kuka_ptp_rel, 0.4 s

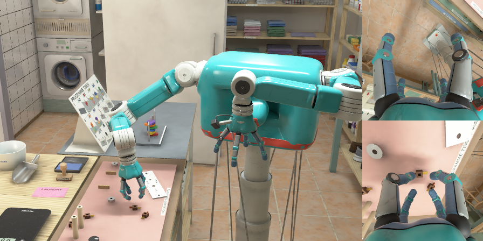R joints 12 55 -20 112 -116 96 144, 348 -367 75, -5 13 -99, 35 93 10, 43, tips 0 -28 123, 28 0 123, 0 28 123, -28 0 123. L joints 93 29 -66 91 -83 98 -8, 418 24 330, 0 0 -100, 0 -100 0, 126, tips 0 73 123, 73 0 123, 0 -73 123, -73 0 123. Torso joints 585. Base. Camera 1638 296 902, -87 -33 -35, -35 94 0

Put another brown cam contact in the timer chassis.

R: PTP_REL {A1 -1.18, A2 -2.75, A3 -3.45, A4 -2.78, A5 -4.20, A6 -3.68, A7 -1.44}
R: GRIP(42.9)
